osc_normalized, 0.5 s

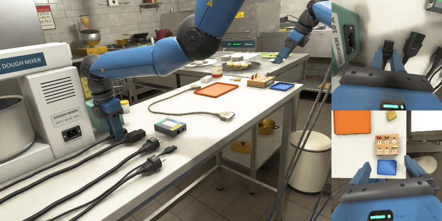R 409 -325 134, 50 13 -86, 27 -96 1, 94. L 512 445 20, 1 -10 -99, -99 -14 1, 26. Base. Camera -146 656 343, 79 -49 -37, -56 -82 -11

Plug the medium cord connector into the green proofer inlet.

[0.000, 0.000, 0.000, 0.000, 0.000, 0.000, -1.00, -0.012, -0.059, 0.159, 0.003, -0.002, 0.486, 1.00, 0.000, 0.000, 0.000]
